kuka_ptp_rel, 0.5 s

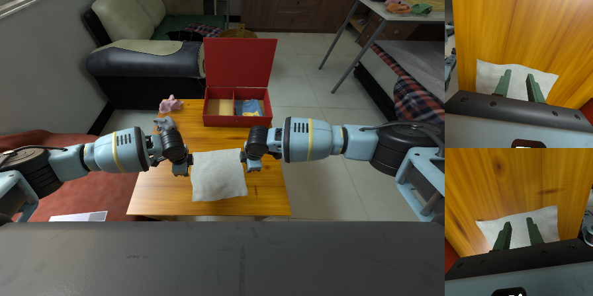R joints 103 27 -105 95 68 -67 -20, 481 -112 627, 3 1 -100, -100 -8 -3, 32. L joints 92 35 -91 100 61 -76 -17, 465 155 623, 2 0 -100, 100 8 2, 33. Torso joints 331. Base. Head 0 58. Camera 207 0 1217, 53 0 -85, 0 -100 0

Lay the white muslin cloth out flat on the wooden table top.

R: PTP_REL {A1 0.47, A2 -1.63, A3 0.54, A4 -5.11, A5 4.23, A6 0.01, A7 -4.87}
R: GRIP(35.1)
L: PTP_REL {A1 0.38, A2 -0.97, A3 0.52, A4 -2.66, A5 1.89, A6 -0.22, A7 -1.93}
